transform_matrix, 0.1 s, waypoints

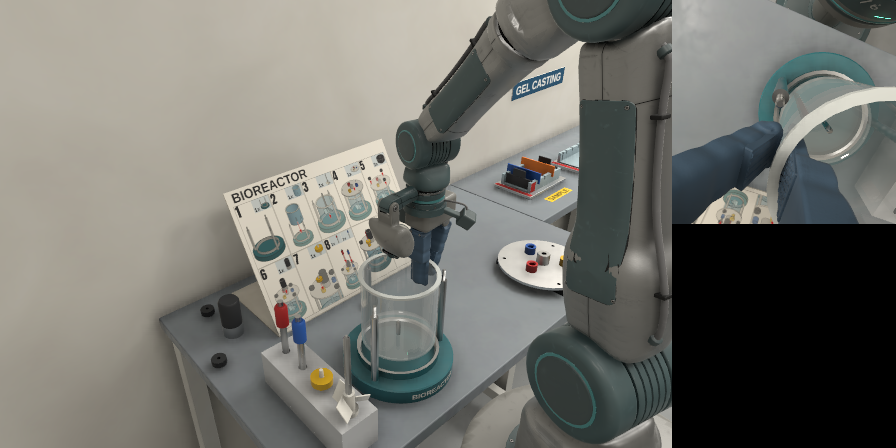R 378 -97 163, 0 0 -100, -4 100 0, 4. Base. Camera -100 491 698, 67 -56 -49, -66 -75 -4
matrix: -0.999 -0.045 -0.003 0.378 -0.045 0.999 -0.001 -0.097 0.003 -0.001 -1.000 0.163; gripper: 0.004
base: 0.000 0.000 0.000

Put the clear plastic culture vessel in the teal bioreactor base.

matrix: -0.999 -0.046 -0.001 0.378 -0.046 0.999 0.004 -0.098 0.001 0.004 -1.000 0.144; gripper: 0.000
base: 0.000 0.001 0.000
